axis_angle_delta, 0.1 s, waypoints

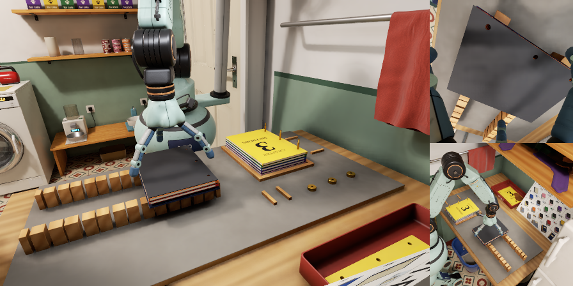R 329 -132 89, -2 0 -100, 100 -1 -2, 142, tips 0 -102 134, 88 51 134, -89 52 134. Base. Camera 884 -243 363, -84 36 -40, 41 91 -4

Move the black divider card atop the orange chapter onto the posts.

position: 0.0 -0.1 -2.2; rotation: -0.41 -0.87 -0.28 0.2; thumb: 0.0 0.1 0.0; index: 0.1 0.0 0.0; middle: 0.0 0.0 0.0
base: -0.1 0.0 0.0
